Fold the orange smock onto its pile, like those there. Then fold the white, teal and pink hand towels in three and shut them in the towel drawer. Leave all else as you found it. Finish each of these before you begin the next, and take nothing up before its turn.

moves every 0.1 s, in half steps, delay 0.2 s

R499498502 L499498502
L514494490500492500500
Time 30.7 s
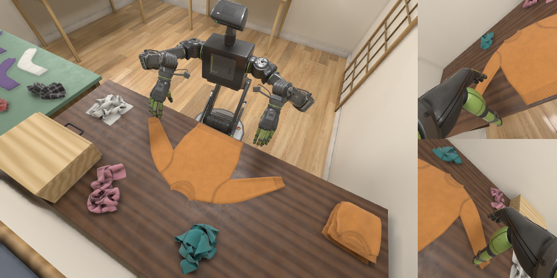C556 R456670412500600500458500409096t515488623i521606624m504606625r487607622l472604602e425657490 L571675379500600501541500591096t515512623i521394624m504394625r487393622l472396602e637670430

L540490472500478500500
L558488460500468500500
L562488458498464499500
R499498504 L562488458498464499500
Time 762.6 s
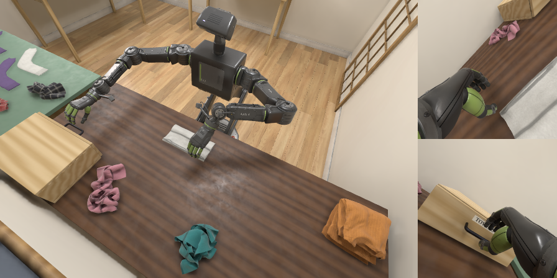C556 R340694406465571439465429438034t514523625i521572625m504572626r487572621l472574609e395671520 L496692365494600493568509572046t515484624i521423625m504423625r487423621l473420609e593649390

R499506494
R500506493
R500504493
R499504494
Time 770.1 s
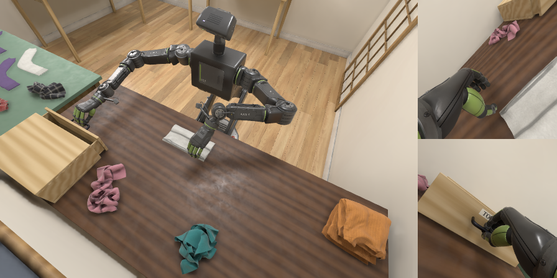C556 R342703410465571439466429438000t516543624i522554625m504551626r488556622l472556609e396678525 L496692365494600493568509572046t515484624i521423625m504423625r487423621l473420609e593649390

R524492539
R525492537
R525492537
R525492537r500492496l502495499e506484539
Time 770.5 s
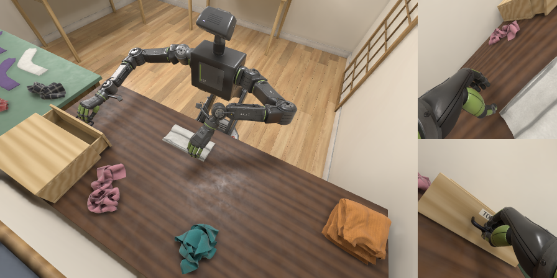C556 R346703416465571439466429438000t516543624i522553625m504551626r488556622l472556609e397678532 L496692366494600493568509572046t515484624i521423625m504423625r487423621l473420609e593649390

R524492539
R525492540
R525494540
R525492537
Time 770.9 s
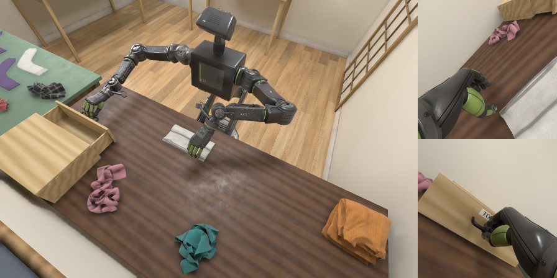C556 R350703424465571439466429438000t516543624i522553625m504551626r487556621l473556609e399675542 L496692365494600493568509572046t515484624i521423625m504423625r487423621l473420609e593649390

R525492537
R525494537
R523492536
R517492524
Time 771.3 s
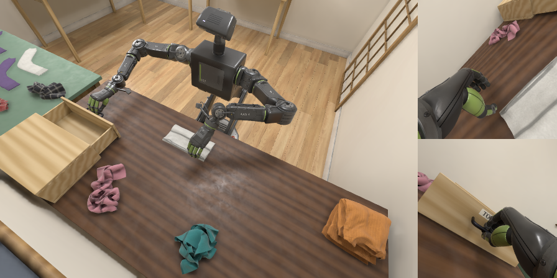C556 R355703432464571439466429438000t516543624i522553625m504551626r487556621l472556609e401671549 L496692365494600493568509572046t515484624i521423625m504423625r487423621l473420609e593649390

hold
hold
hold
R507492505
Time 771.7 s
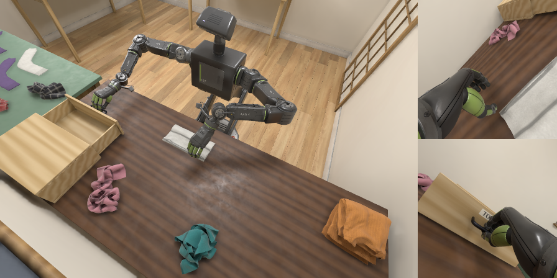C556 R357703436464571439466429438000t516543624i522553625m504551626r487556621l473556609e402668552 L496692366494600493568509572046t515484624i521423625m504423625r487423621l473420609e593649390

R509492509
R509492511t506537478m500492495r502491496l501495498
R511492513
R511492513
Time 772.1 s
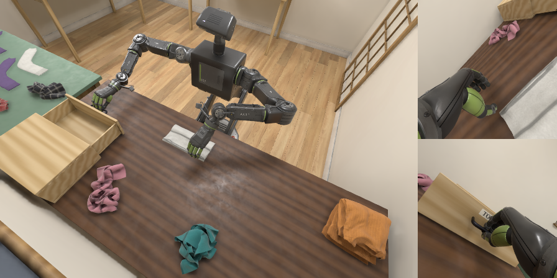C556 R357703437465571439466429438000t516543624i522553625m504551626r487556621l472556609e402667552 L496692365494600493568509572046t515484624i521423625m504423625r487423621l473420609e593649390

R511492513
R511492513
R512492514
R511492515
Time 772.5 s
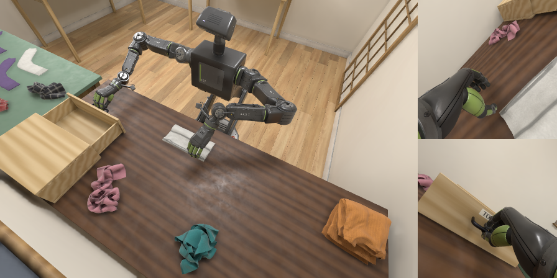C556 R358703439465571439466429438000t516543624i522553625m503551625r488556621l472556609e403664554 L496692365494600493568509572046t515484624i521423625m504423625r487423621l473420609e593649390

R512492514
R511492513
R511492513
R511492513
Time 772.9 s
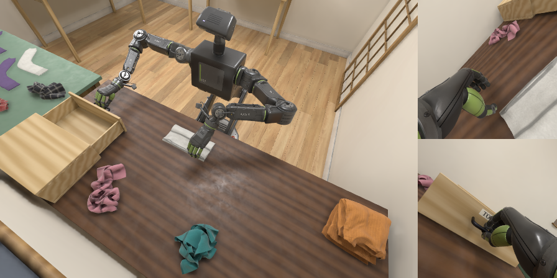C556 R360703441465571439466429438000t516543624i522553625m503551625r488556621l472556609e403662555 L496692365494600493568509572046t515484624i521423625m504423625r487423621l473420609e593649390

R511492515
R511492515
R511492513
R511492513
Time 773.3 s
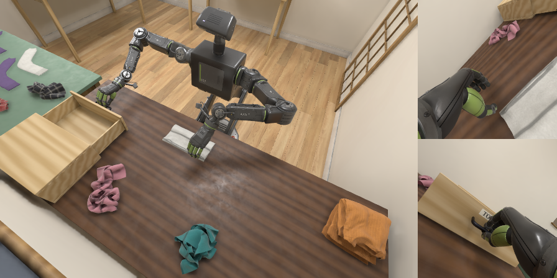C556 R361703443465571439466429438000t516543624i522553625m503551625r488556621l472556609e404660556 L496692365494600493568509572046t515484624i521423625m504423625r487423621l473420609e593649390

R511492513
R511492513
R511492513
R511492515
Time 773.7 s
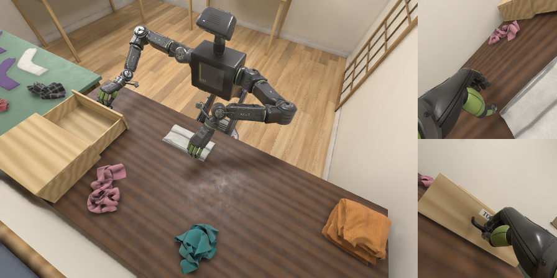C556 R362703445465571439466429438000t516543624i522553625m503551625r488556621l472556609e405658558 L496692365494600493568509572046t515484624i521423625m504423625r487423621l473420609e593649390

R511492515
R511492513
R511492513
R511492513
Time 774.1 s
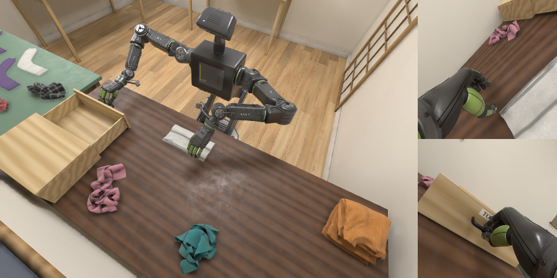C556 R363703448465571438466429438000t516543624i522553625m503551625r488556621l472556609e406655559 L496692365494600493568509572046t515484624i521423625m504423625r487423621l473420609e593649390

R511492513
R503496502500500500500m502492496r501490495
R503494500
R504494501498502496500
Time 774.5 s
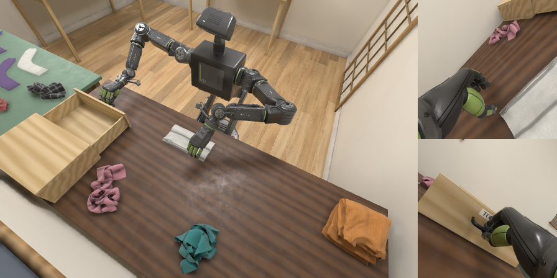C556 R364703448464571439467429438000t516543624i522553625m503550625r488556621l472556609e407654560 L496692365494600493568509572046t515484624i521423625m504423625r487423621l473420609e593649390

hold
Ri498481491m500494497r501491495
hold
R502496501500500500500
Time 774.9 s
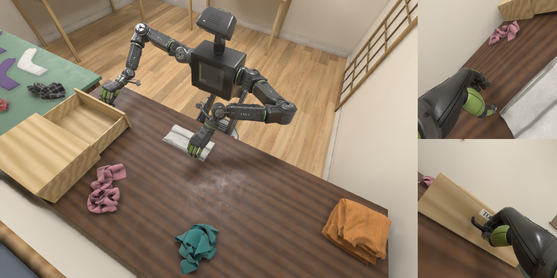C556 R364703448465571439467429438000t516543624i522553625m505550625r488556621l472556609e407654560 L496692366494600493568509572046t515484624i521423625m504423625r487423621l473420609e593649390

R502496501
Rt506536479i501482492
hold
R502498501500500500500
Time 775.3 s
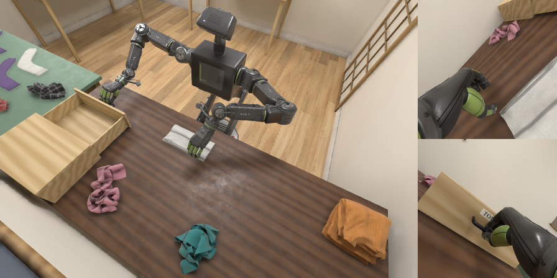C556 R364703448464571439468430437000t516544624i519553625m504550625r488556621l472555609e407655559 L496692366494600493568509572046t515484624i521423625m504423625r487423621l473420609e593649390

hold
hold
R502496501t506535479i503483492
Rt506534479i503484492
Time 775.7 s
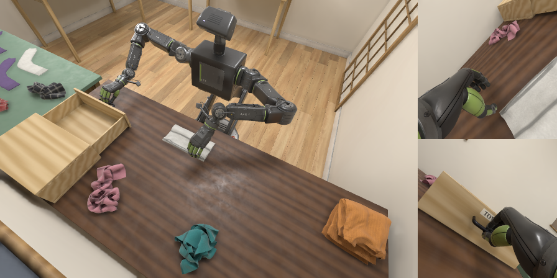C556 R364703448463571440469430436000t516544624i517553625m504550625r488555621l472555609e406655559 L496692366494600493568509572046t515484624i521423625m504423625r487423621l473420609e593649390

Rt502517491i502492497m500497498r500496498l501498499
Rt499497500i498501500m500499500r500499500l499500500
Rt499495500i498505501m500502500r500502500l499502500
Rt499494500i498507501m500505500r500504500l500503500
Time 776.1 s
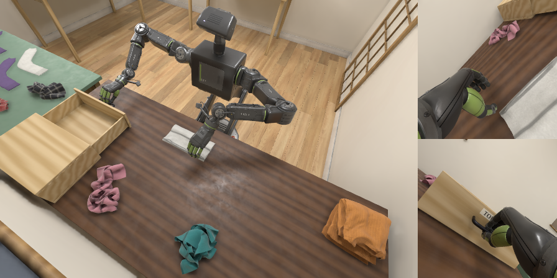C556 R364703448463571440469430436000t516543623i519554625m504550625r488556621l472555608e406655559 L496692366494600493568509572046t515484624i521423625m504423625r487423621l473420609e593649390

Rt499488500i498512501m500510501r500509500l500508500
Rt499479500i500517500m500523500r500522500l500521500
Rt500482501i501515500m500517500r500518501l500517501
Rm500510499r500509500l500512500
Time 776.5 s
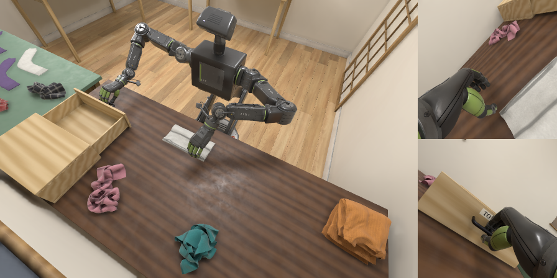C556 R364703448464571439468430437018t515531624i517566626m504561626r488566621l472564609e407654559 L496692366494600493568509572046t515484624i521423625m504423625r487423621l473420609e593649390

Rt500496500i501503500m500504499r500499500l501503500
Ri503500500
Rm500502500
hold
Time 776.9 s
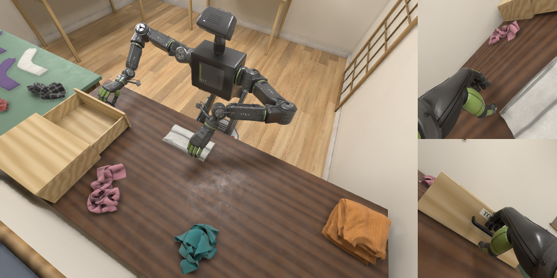C556 R364703448464571439468430437039t515519624i519575626m504573625r488574621l473576609e407654559 L496692366494600493568509572046t515484624i521423625m504423625r487423621l473420609e593649390

Rt500500501i501499500
Rt500501501
Ri500499500
Rt500501500
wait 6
R502498501497502498500
R502498501495502494500e500512503
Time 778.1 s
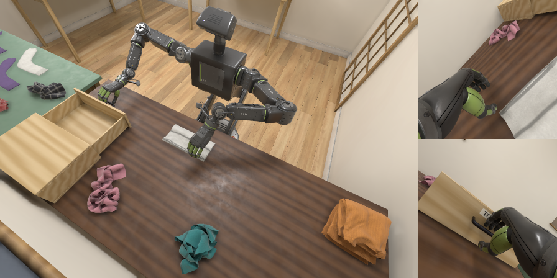C556 R364703448464571439468430437038t515520624i521574626m504574625r488574621l473576609e406654559 L496692366494600493568509572046t515484624i521423625m504423625r487423621l473420609e593649390

hold
Re503516510
hold
Re500516503
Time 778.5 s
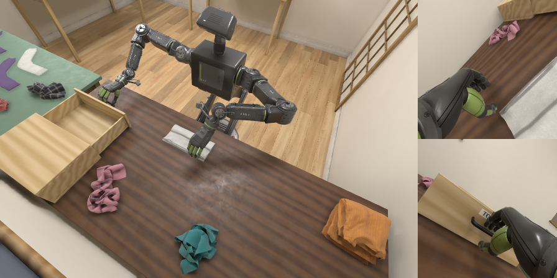C556 R364703448466570438465429439038t515520624i521574626m504574625r488574621l473576609e407656560 L496692366494600493568509572046t515484624i521423625m504423625r487423621l473420609e593649390

hold
Re501516506
hold
Re501514506
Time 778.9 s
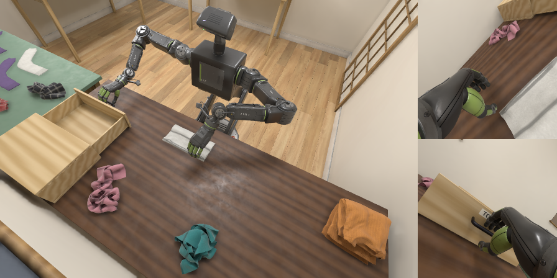C556 R364703448466571438465429439038t515520624i521574626m504574625r488574621l473576609e407660562 L496692366494600493568509572046t515484624i521423625m504423625r487423621l473420609e593649390

hold
Re501512506
hold
Re502514504 Le498500499
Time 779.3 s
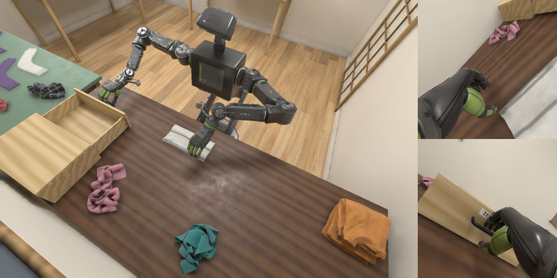C556 R364703448466571438465429439038t515520624i521574626m504574625r488574621l473576609e408662562 L496692366494600493568509572046t515484624i521423625m504423625r487423621l473420609e593650390

R503496500
Re502514504 Le500498500
hold
Re502516504 Le500498500
